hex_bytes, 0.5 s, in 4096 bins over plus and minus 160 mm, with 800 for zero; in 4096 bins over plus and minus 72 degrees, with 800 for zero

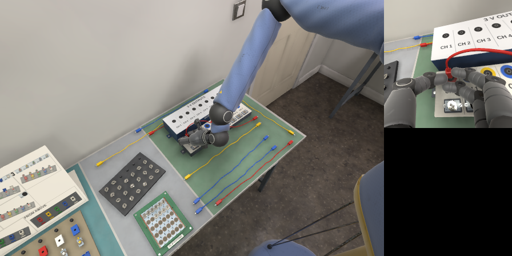R -58 864 616, -51 70 50, 82 23 53, 0, tips 0 -12 160, 15 15 162, -15 -1 156. Base. Camera 921, -3 79 62, 100 4 0

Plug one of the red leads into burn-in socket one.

7D080D7ED7C97C87E7FFF800800800800800800800800800800800800
